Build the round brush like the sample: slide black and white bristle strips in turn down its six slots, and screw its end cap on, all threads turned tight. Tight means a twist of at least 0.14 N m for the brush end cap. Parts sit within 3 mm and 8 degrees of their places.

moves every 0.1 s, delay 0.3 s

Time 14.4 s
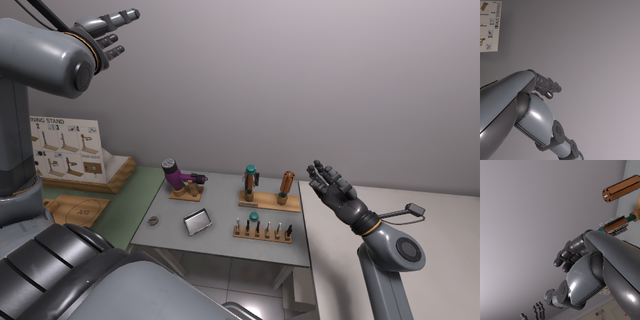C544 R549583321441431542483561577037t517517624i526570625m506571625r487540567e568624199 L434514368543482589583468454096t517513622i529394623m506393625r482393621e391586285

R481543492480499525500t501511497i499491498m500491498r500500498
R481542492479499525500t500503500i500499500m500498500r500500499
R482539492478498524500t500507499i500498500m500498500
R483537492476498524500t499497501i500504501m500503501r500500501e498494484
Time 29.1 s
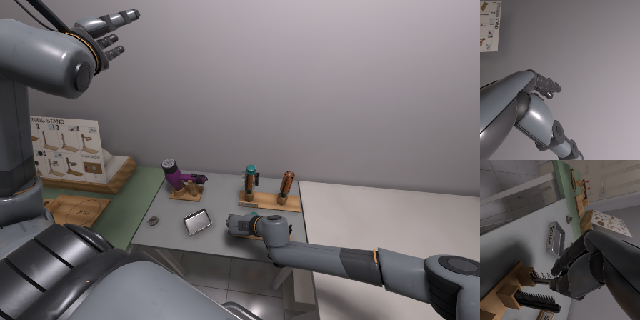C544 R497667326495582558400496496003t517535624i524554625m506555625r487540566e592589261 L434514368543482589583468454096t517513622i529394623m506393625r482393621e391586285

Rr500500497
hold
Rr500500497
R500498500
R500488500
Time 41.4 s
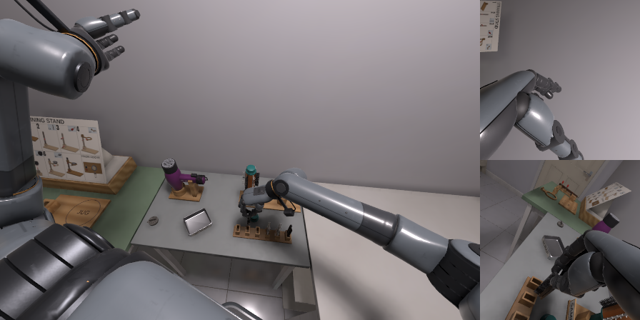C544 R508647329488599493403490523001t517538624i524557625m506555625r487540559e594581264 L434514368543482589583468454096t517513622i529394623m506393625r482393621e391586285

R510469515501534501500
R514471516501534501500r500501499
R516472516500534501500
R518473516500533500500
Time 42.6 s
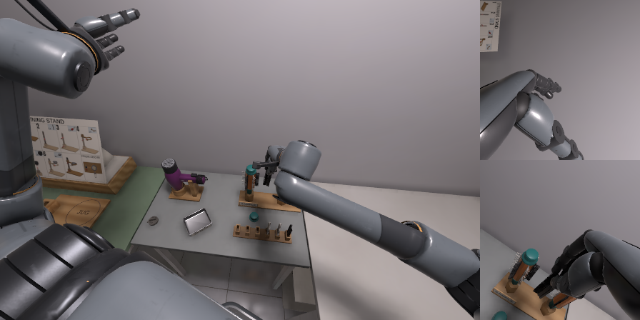C544 R526610349491599513513489599001t516538623i524557624m506555625r487542557e596582261 L434514368543482589583468454096t517513622i529394623m506393625r482393621e391586285

R526501524499533500500e475494518
R525507523500531499500
R523509522500528499500
R519511518499520500500
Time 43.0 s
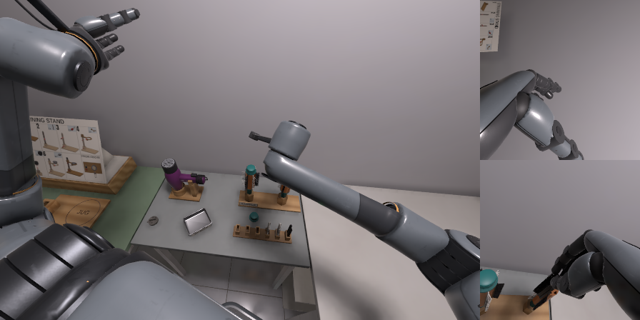C544 R537605358497599515558489581001t516538623i524557624m506555625r487542557e588580269 L434514368543482589583468454096t517513622i529394623m506393625r482393621e391586285

R514510514499512500500
R508507507500506500500
hold
R500501499
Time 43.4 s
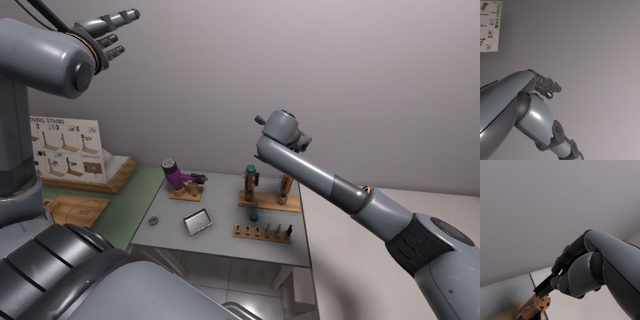C544 R547608367504599515584489553001t516538623i524557624m506555625r487542557e578579275 L434514368543483589583468454096t517513622i529394623m506393625r482393621e391586285

hold
hold
hold
R498504501498498499500
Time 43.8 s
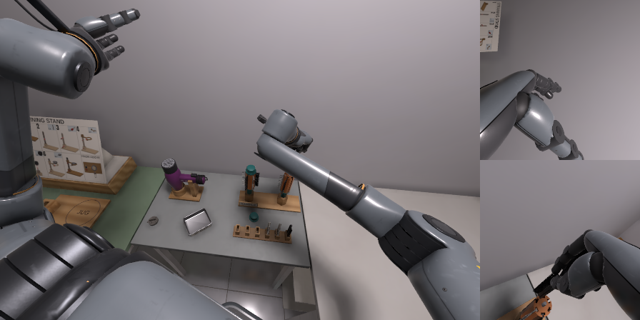C544 R549610369504599514587489548001t516538623i524557624m506555625r487542557e576579276 L434514368543482589583468454096t517513622i529394623m506393625r482393621e391586285

R496507501497496499500
R497507501497496499500
R499506501
R500503501499499500500
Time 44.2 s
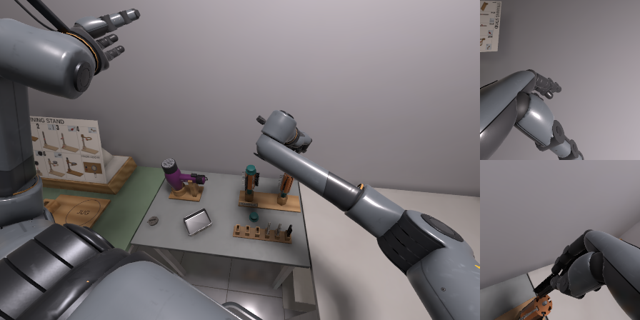C544 R548612370505599512586489551001t516538623i524557624m506555625r487542557e575579276 L434514368543482589583468454096t517513622i529394623m506393625r482393621e391586285

hold
hold
hold
hold
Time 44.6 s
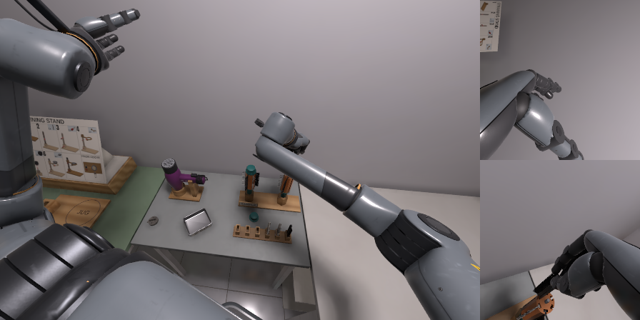C544 R548614370505599510584490553001t516538623i524557624m506555625r487542557e575579276 L434514368543482589583468454096t517513622i529394623m506393625r482393621e391586285

R501501500
R502504500
R502505499i500497499m500494497r500501500
R501504499
R500503500
R499503500
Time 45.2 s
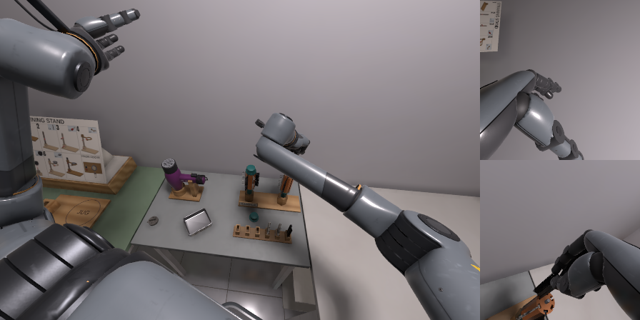C544 R548615370505599510584490553001t516538623i524557624m506555625r487542557e575579276 L434514368543482589583468454096t517513622i529394623m506393625r482393621e391586285

R499504500
R500505500
R501505500
R501504500
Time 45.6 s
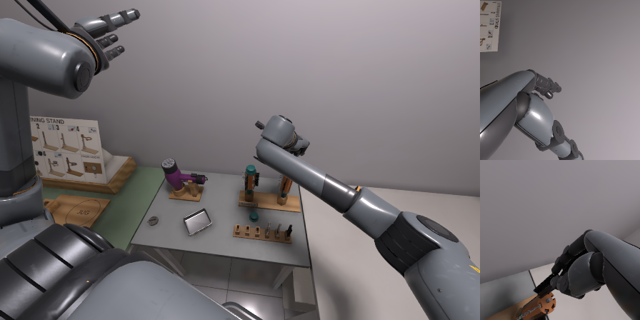C544 R548616370505599510584490553001t516538623i524557624m506555625r486543557e575580276 L434514368543482589583468454096t517513622i529394623m506393625r482393621e391586285

hold
hold
hold
R500505499
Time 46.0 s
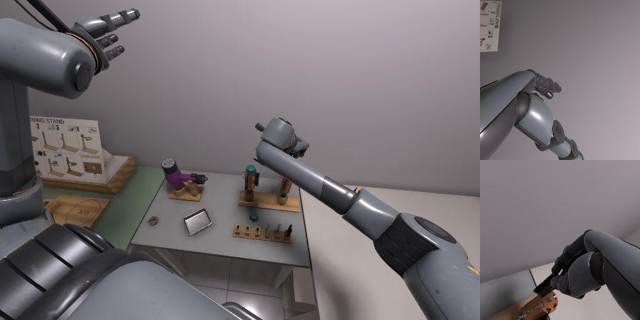C544 R548618370505599510584490553001t516538623i524557624m506555625r486543557e575580276 L434514368543482589583468454096t517513622i529394623m506393625r482393621e391586285

R500512499
R500519500e499505498
R500523500e499505498
R500524500
R500523500
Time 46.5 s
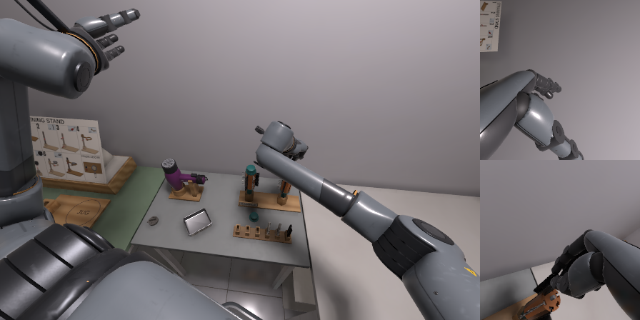C544 R548621370505599510584490553001t516538623i524557624m506555625r486543557e574581275 L434514368543482589583468454096t517513622i529394623m506393625r482393621e391586285

R500517500
R500511500t500506498i500498499m500496498
R500505500t500502500i500499500m500499500
Rt500499500i500501500m500501500
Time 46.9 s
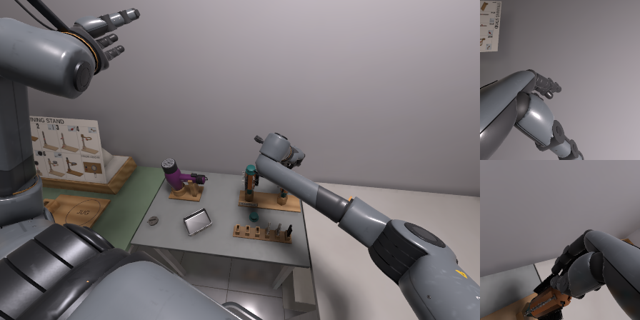C544 R548631370505599510584490553001t516538623i524557624m506555625r486543557e573584274 L434514368543482589583468454096t517513622i529394623m506393625r482393621e391586285

Rt500499500i500501500m500501500
Rt500498500i500502500m500502500
Rt500498500i500503500m500502500
Rt500496500i500504500m500504500
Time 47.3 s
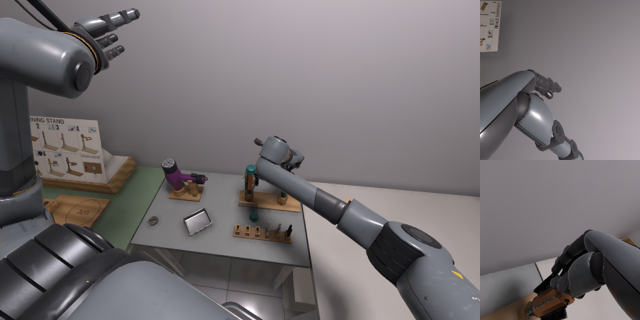C544 R548633370505599510584490553004t516536624i524557624m506556625r486543557e573585274 L434514368543482589583468454096t517513622i529394623m506393625r482393621e391586285

Ri500502500m500505499r500499502
Rr500498506
Rr500497507
Rr500498506
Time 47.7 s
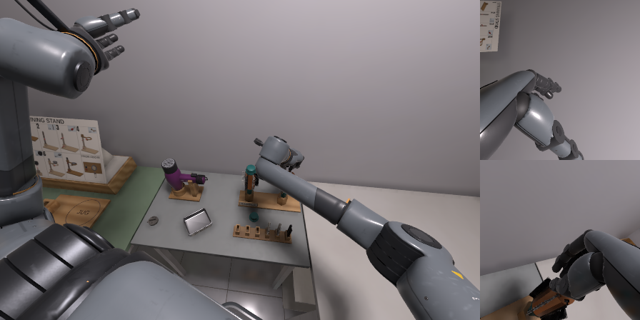C544 R548633370505599510584490553010t516534624i525561624m506559625r486543557e573585274 L434514368543482589583468454096t517513622i529394623m506393625r482393621e391586285

Rr500499504
Ri500501500r500500503
hold
hold
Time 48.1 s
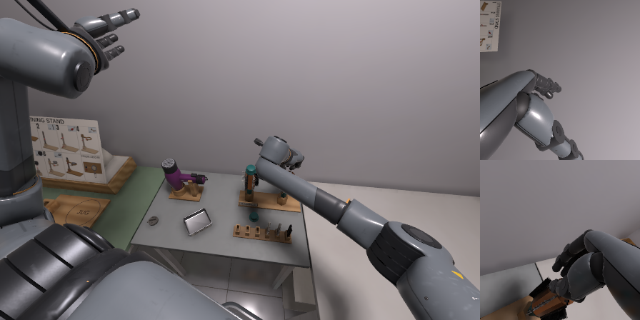C544 R548633370505599510584490553013t516532624i525561624m506562624r487540564e573585274 L434514368543482589583468454096t517513622i529394623m506393625r482393621e391586285

hold
Lr501508501
Lr503537497
Lr505562472
Lr504556453
Lr502529451
hold
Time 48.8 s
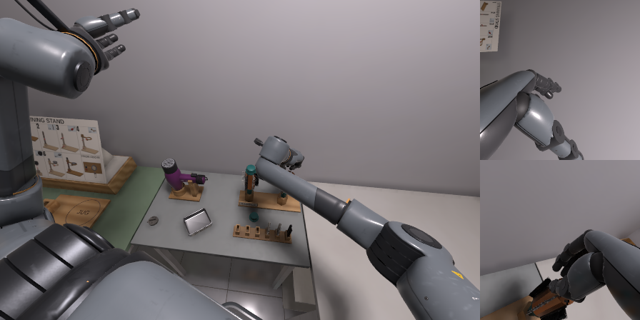C544 R548633370505599510584490553014t516532624i525562624m506562624r487540566e573585274 L434514368543482589583468454096t517513622i529394623m506393625r483405622e391586285

Lr500500490
Lr500500497
R502493498501500501500t501498500i500502500m500501500
R505479496501501501500
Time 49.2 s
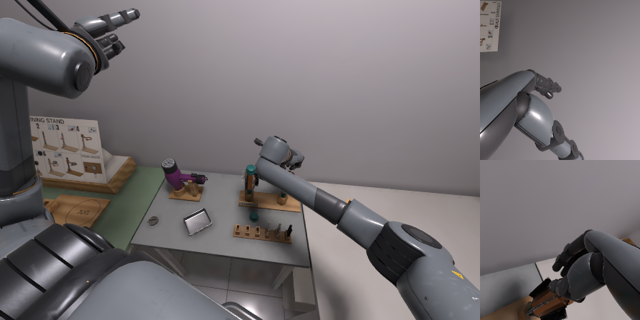C544 R548633370505599510584490553014t516532624i525562624m506562624r487540566e573585274 L434514368543482589583468454096t517513622i529394623m506393625r487460570e391586285

R514468489503505503500t500498500m500501500
R526463481507510506500e532500485
R539466473510515509500e539506476
R546472468511517511500e538511469
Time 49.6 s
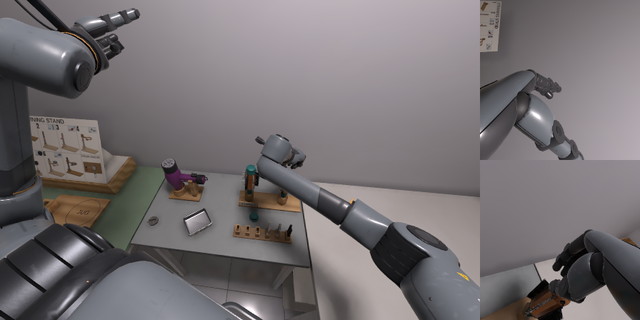C544 R549629369504599511585490552016t517531624i525563624m506563624r487540566e575585273 L434514368543482589583468454096t517513622i529394623m506393625r487460567e391586285

R549479466511518511500e535515463
R549484465511518511500e531516460
R549488464511518511500e527516457
R550491464511518511500e523515455
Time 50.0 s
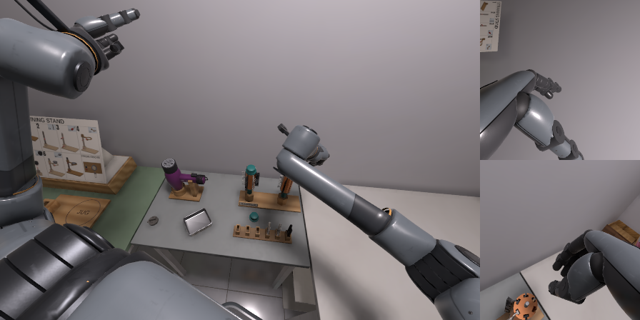C544 R563615359496597525594495534017t517530624i525564624m506563624r487540566e590587264 L434514368543482589583468454096t517513622i529394623m506393625r487460567e391586285

R551493464511518510500e519514454
R551495464512519510500e515514454
R550496464512519511500e511512453
R550497464511518511500e507511453
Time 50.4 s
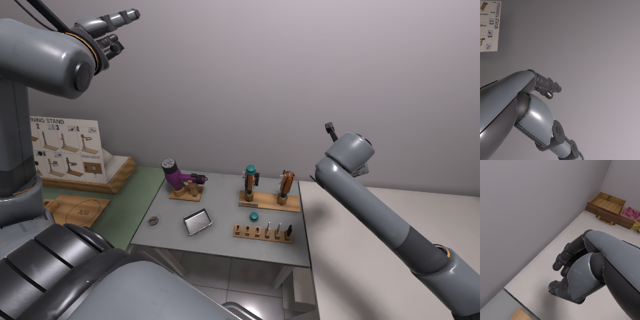C544 R584609345489590543599508509017t517530624i525564624m506563624r487540566e601594245 L434514368543482589583468454096t517513622i529394623m506393625r487460567e391586285

R549498464511518510500e503510454
R549500465511518510500e499510456
R549500465512518511500e496509459
R549500465512518511500e493509462
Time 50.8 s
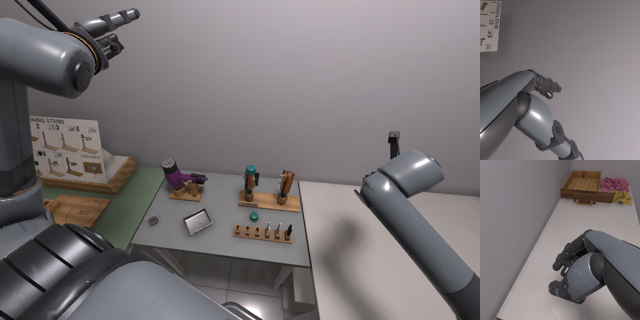C544 R605607330490579561596524484017t517530624i525564624m506563624r487540566e606599225 L434514368543482589583468454096t517513622i529394623m506393625r487460567e391586285

R548501466511517510500e490509467
R546502467510517509500e488508472
R540502471509515508500e489507479
R532501477507511506500e493505486
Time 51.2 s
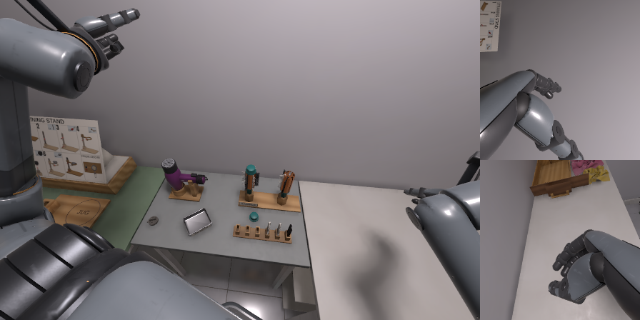C544 R626606315497566575584543466017t517530624i525564624m506563624r487540566e604603207 L434514368543482589583468454096t517513622i529394623m506393625r487460567e391586285

R521501486504506503500
R509501494501503501500
hold
hold
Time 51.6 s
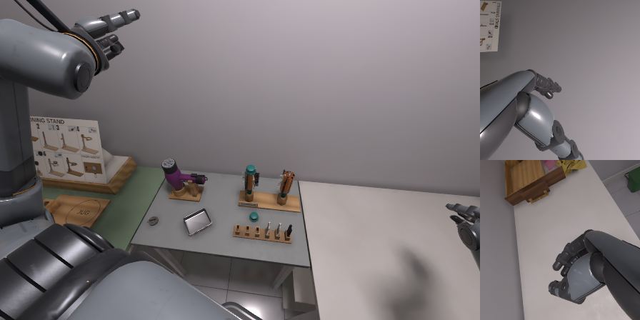C544 R644606303506555583569558457017t517530624i525564624m506563624r487540566e600606197 L434514368543482589583468454096t517513622i529394623m506393625r487460567e391586285

hold
hold
hold
L502501500500501500500
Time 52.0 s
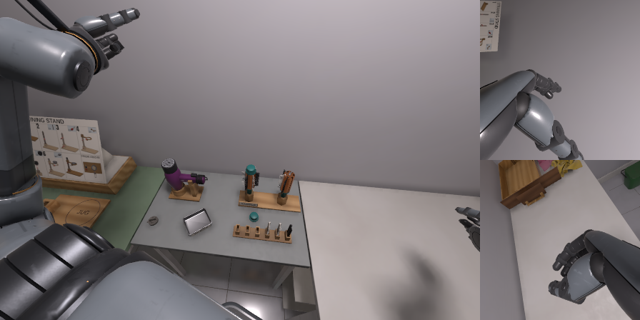C544 R646606301508554584568559456017t517530624i525564624m506563624r487540566e600606196 L434514368543482589583468454096t517513622i529394623m506393625r487460567e391585285

L508502502499503499500
L516504503499506498500
L525506504498510497500
L534509504497514495500e502498505
L542511503496517494500e502496506
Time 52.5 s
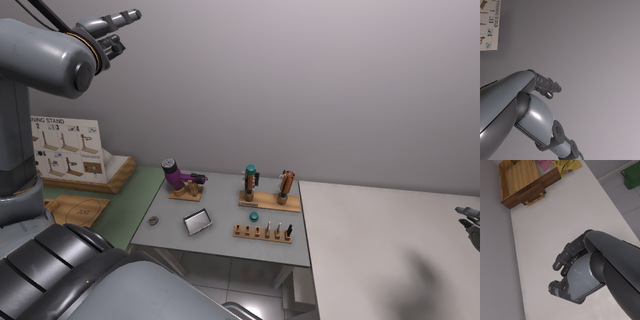C544 R646606301508554584568559455017t517530624i525564624m506563624r487540566e600606197 L436515369545483587581467451096t517513622i529394623m506393625r487460567e391585286

R500500500 L550513501494519492500e503496510
L556515497492522490500e504496512
L561516493490525489500e504496512
L564518488488527487500e505496512
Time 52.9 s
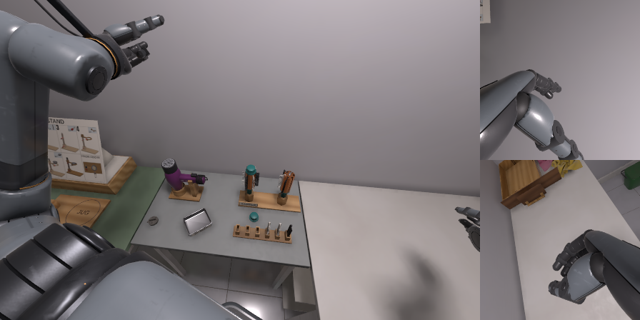C544 R646606301508554584568559455017t517530624i525564624m506563624r487540566e600606197 L450518370559483579569460440096t517513622i529394623m506393625r487460567e392585288

L566518482485528485500e507496514
L566519476481528483500e507495515
L564518472478528482500e508494515
L560517468474527481500e507493514
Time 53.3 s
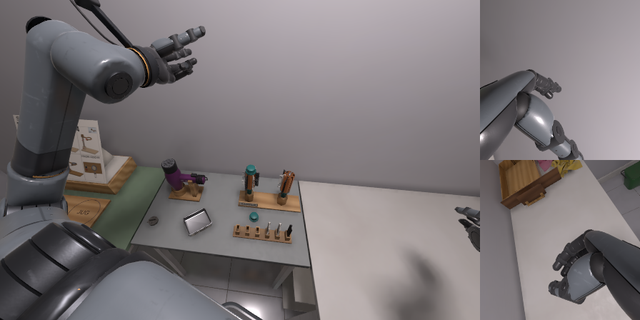C544 R646606301508554584568559455017t517530624i525564624m506563624r487540566e600606197 L476525366580481557537441428096t517513622i529394623m506393625r487460567e393583293

L555515467469525481500e507492515
L550514468465523481500e508491515
L544512471461521482500e508491515
L538512476457517483500e508491514
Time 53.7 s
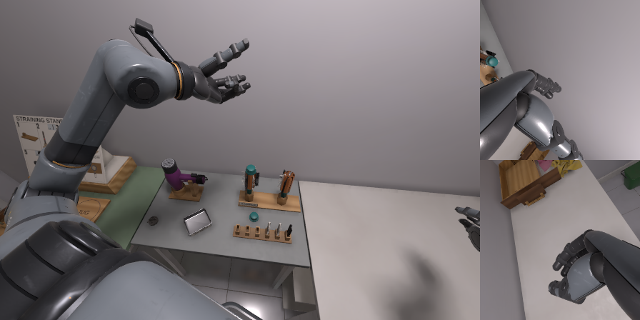C544 R646606301508554584568559455017t517530624i525564624m506563624r487540566e600606197 L504532353591471530492417445096t517513622i529394623m506393625r487460567e396580300

L534512482454513484500e509491514
L531512489451509486500e508490514
L528513495450506488500e508490513
L527516498449503490500e510490513
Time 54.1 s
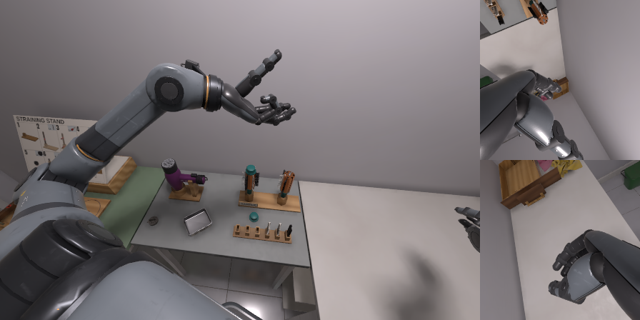C544 R646606301508554584568558455017t517530624i525564624m506563624r487540566e599606197 L523537341589461523459409505096t517513622i529394623m506393625r487460567e400576306

L527518499448500493500e511491514
L527521500449498495500e511491514
L526524500451496497500e512489514
L524528499454493500500
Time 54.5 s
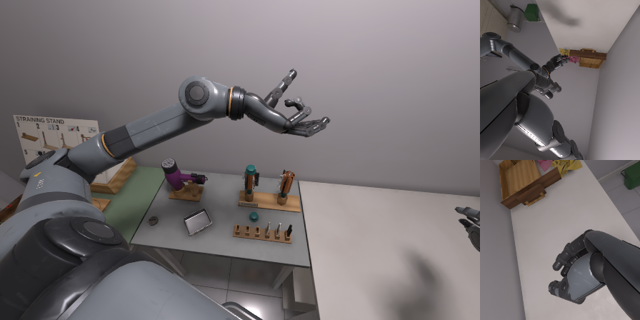C544 R646606301508554584568559455017t517530624i525564624m506563624r487540566e600606197 L536543338585469542448445565096t517513622i529394623m506393625r487460567e403571312

L522531498458491503500
L519534499463490505500
L516538500468489507500
L512541500473488508500e514488511
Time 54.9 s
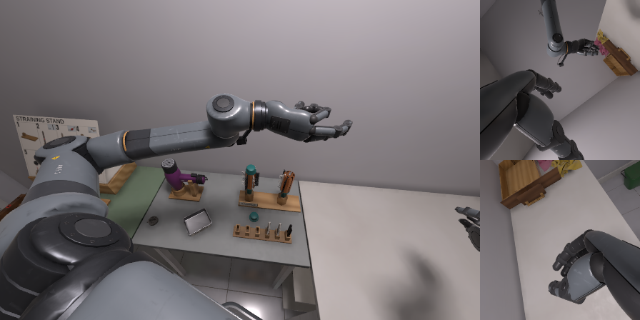C544 R646606301508554584568559455017t517530624i525564624m506563624r487540566e600606197 L547554339581503558442503581096t517513622i529394623m506393625r487460567e409567318

L507543500478487510500e514488510
L502544500482486512500e512487509
L497542501485486513500e513484509
L493541502488487514500e512484508
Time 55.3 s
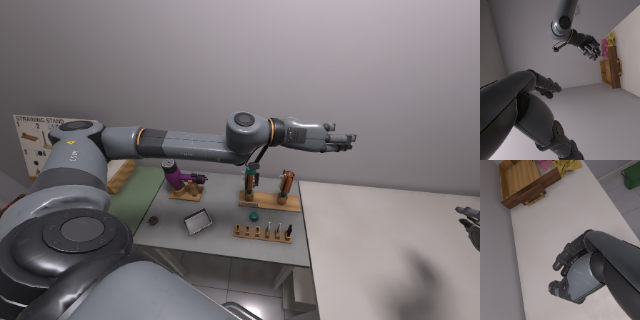C544 R646606301508554584568559455017t517530624i525564624m506563624r487540566e600606197 L554572339570539560428533562096t517513622i529394623m506393625r487460567e415561324

L489539502491488514500e510487506
L487534502492489513500e509486506
L485531502493490512500e507487505
L485527502495491511500e507489503
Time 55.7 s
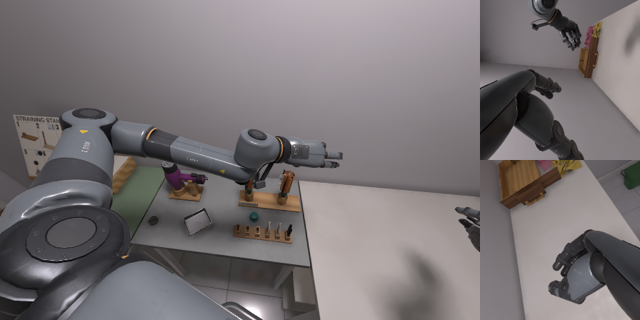C544 R646606301508554584568559455017t517530624i525564624m506563624r487540566e600606197 L552591340548564561412529538096t517513622i529394623m506393625r487460567e420555327

L486522502497492510500e507490503
L487518502498493508500e506492502
L489513502498495506500e504492501
L492509501498496505500
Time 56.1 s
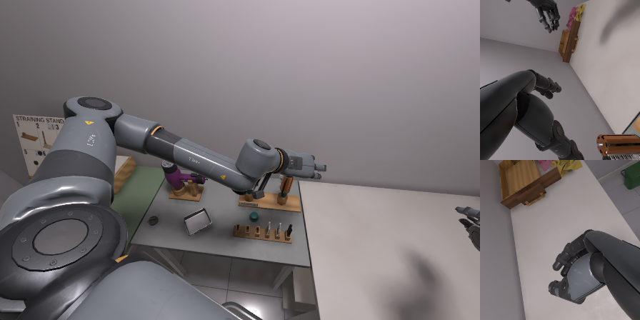C544 R646606301508554584568559455017t517530624i525564624m506563624r487540566e600606197 L546605341526576559404516522096t517513622i529394623m506393625r487460567e424551329

L495504500
L498502500500499501500
hold
hold
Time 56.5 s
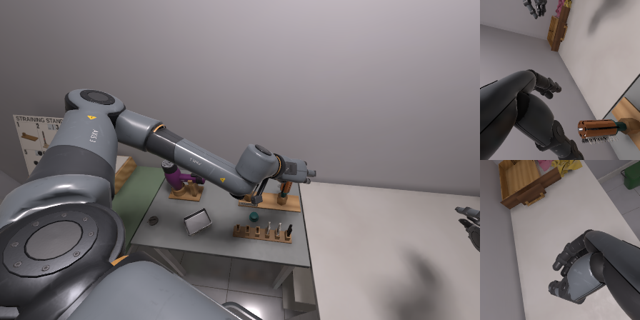C544 R646606301508554584568559455017t517530624i525564624m506563624r487540566e600606197 L540612342513580559401506513096t517513622i529394623m506393625r487460567e425548330

hold
L499505489501501500500t500495502i499505501m500506500
L497512477502502500500t500489502i499511501m500511500
L494521466503503500500t500489502i499511501m500512500
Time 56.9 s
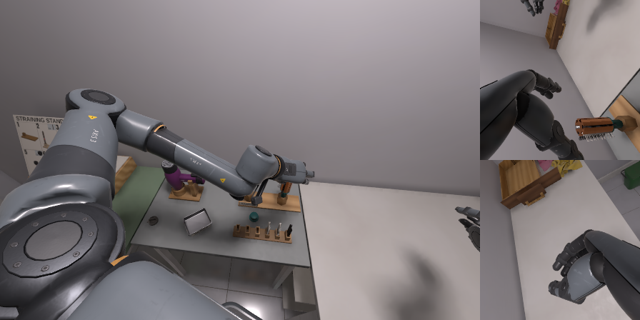C544 R646606301508554584568559455017t517530624i525564624m506563624r487540566e600606197 L540612342512580559401506513096t517513622i529394623m506393625r487460567e425548330

L493528460504504501500t500489500i499512500m500512500
L494536458505505501500t500490500i499512500m500512500e507531501
L495542461505505501500t500490500i499511500m500512500
L495548468504505501500t500488500i499511500m500512500
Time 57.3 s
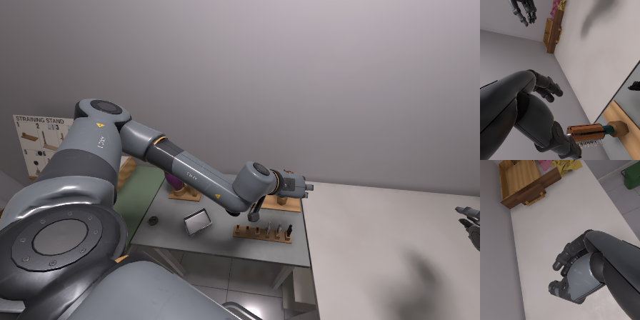C544 R646606301508554584568559455017t517530624i525564624m506563624r487540566e600606197 L538619331514578561401505516081t517502624i528405625m506404625r487460567e425553330

L496552474504505501500t500489500i499512500m500512500
L496552482505505500500t500490500i499512500m500512500e508535492
L497549488504504500500t500491500i499512500m500512500e508529492
L498540494503503501500t500491500m500512500e506522493
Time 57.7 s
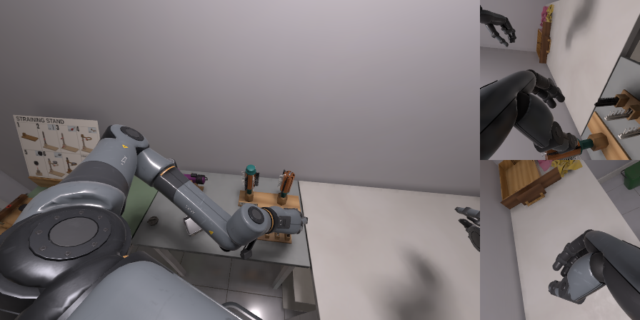C544 R646606301508554584568559455017t517530624i525564624m506563624r487540566e599606197 L536640315518573566403502524050t517488624i526422625m506421625r487460567e429573328

L499529497502503501500t500490500i499506500m500505500e504515494
L500515499t500496500i500502500m500501500
L500505500t500492498i499507498m500505498r500499498
Lt500498500i500502500m500502500r500500499
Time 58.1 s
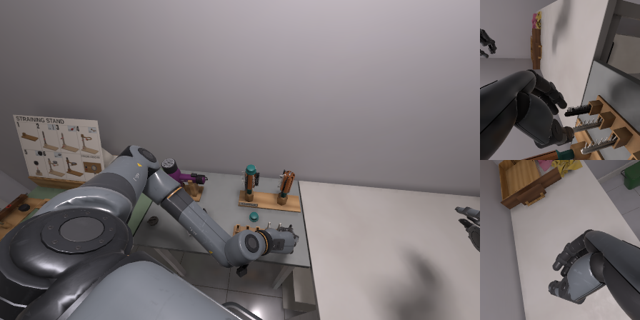C544 R646606301508554584568559455017t517530624i525564624m506563624r487540566e600606197 L535657311521570569404500529026t517477624i525433625m506435625r487460567e432583325

Lt500497499i500502499m500501499
L500501502t500500501i500498501m500499501r500500501
L503507512499500500500t500497500i500501500m500501500
L506514522t500492498i500504499m500505499r500499498
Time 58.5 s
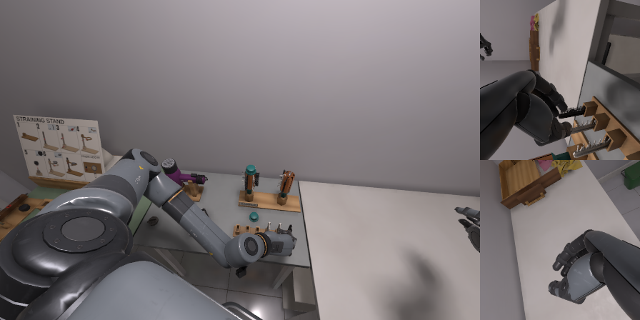C544 R646606301508554584568559455017t517530624i525564624m506563624r487540566e600606197 L535659311521570569405500530018t517472623i525437624m506437624r487460566e432584325

L507517525499500499500t500499500i500499500m500500501r500500501
L505517521i500498500m500499500r500500501
L503511512499500500500i500497501r500500501e504501501
Lm500499500
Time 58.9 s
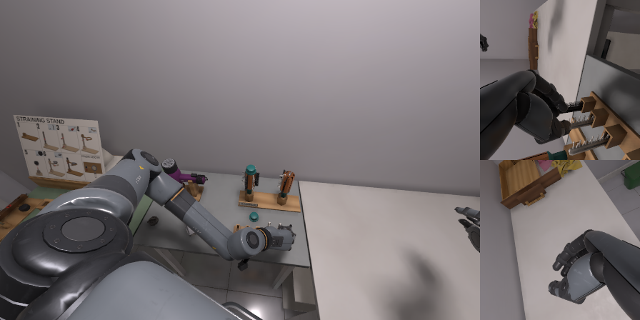C544 R646606301508554584568559455017t517530624i525564624m506563624r487540566e600606197 L537663318521570568405500530012t517467623i525439624m506439624r487459566e433584325

L500500500
Lt500497500i500503500m500502500
Lt500495500i499505500m500505500
Lt500495500i499505500
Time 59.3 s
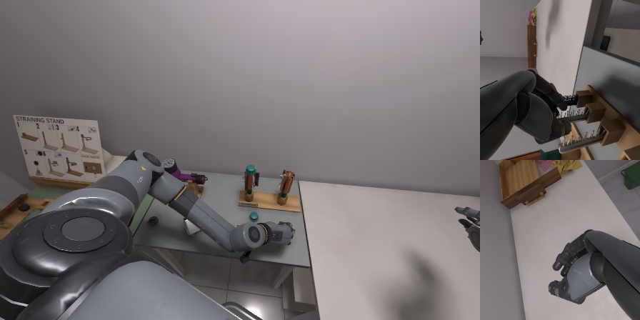C544 R646606301508554584568559455017t517530624i525564624m506563624r487540566e600606197 L538667322522571567405501530017t517470624i525436625m506437624r487459567e434585324

Lt500495500i499506500m500505500
Lt500496500i499506500m500505500
Lt500496500i499506500m500505500
Lt499500500i500503500m500505500
